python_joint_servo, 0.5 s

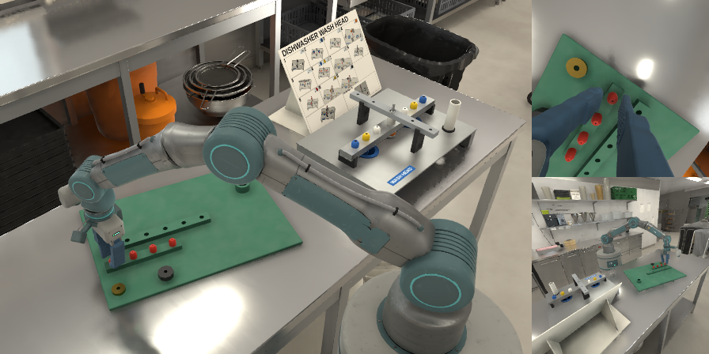R joints -46 60 63 -3 52 118, 546 518 53, 9 3 -100, 94 34 9, 29. Torso joints 278. Base. Camera -420 552 1041, 70 -32 -64, -42 -91 1
arm.servo_j([-0.803, 1.041, 1.105, -0.057, 0.909, 2.060])
arm.gripper.move(0.029)
torso.move(0.278)
base.move(0.000, 0.000, 0.000)

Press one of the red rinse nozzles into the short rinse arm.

arm.servo_j([-0.805, 1.053, 1.123, -0.058, 0.876, 2.065])
